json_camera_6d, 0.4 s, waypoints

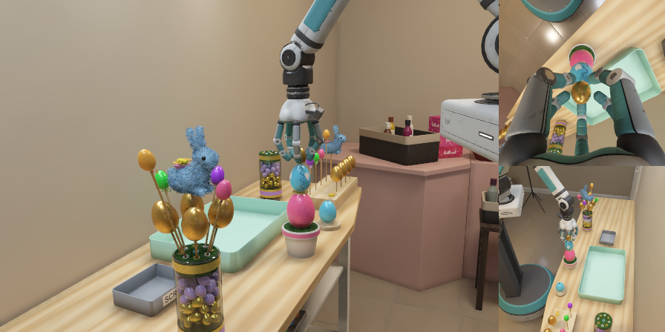R 132 -29 1145, 5 97 22, -86 -7 51, 43, tips 0 -30 147, 28 -9 147, 17 24 147, -18 24 147, -28 -9 146. Base. Camera 507, -4 -97 -22
{"arm": {"position": [0.132, -0.029, 1.145], "rotation": [-0.509, 0.213, -0.834, -0.860, -0.075, 0.505], "gripper": 0.043, "thumb": [0.000, -0.030, 0.147], "index": [0.028, -0.009, 0.147], "middle": [0.017, 0.024, 0.147], "ring": [-0.018, 0.024, 0.147], "little": [-0.028, -0.009, 0.146]}, "base": [0.000, 0.000, 0.000]}

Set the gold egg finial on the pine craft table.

{"arm": {"position": [0.133, -0.029, 1.145], "rotation": [-0.978, 0.081, -0.192, -0.205, -0.203, 0.957], "gripper": 0.043, "thumb": [0.000, -0.030, 0.147], "index": [0.028, -0.009, 0.147], "middle": [0.017, 0.024, 0.147], "ring": [-0.018, 0.024, 0.146], "little": [-0.028, -0.009, 0.146]}, "base": [0.000, 0.000, 0.000]}
